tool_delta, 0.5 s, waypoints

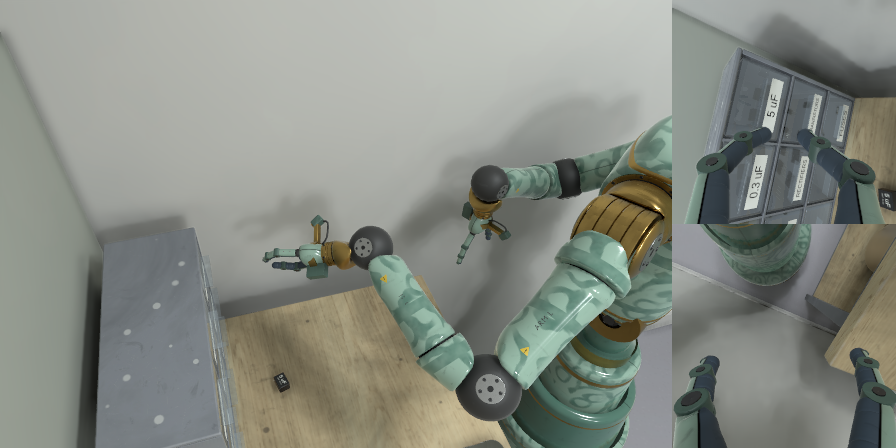R 288 795 727, 2 100 -2, -74 0 -68, 83, tips 0 -50 96, 0 49 97. L -101 645 558, -90 39 18, 43 86 28, 17, tips 0 14 97, 0 -13 97. Camera 893, 0 71 71, 100 0 0

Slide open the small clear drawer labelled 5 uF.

R500500500499500500500 L502490503503498505501t500500500i500499501
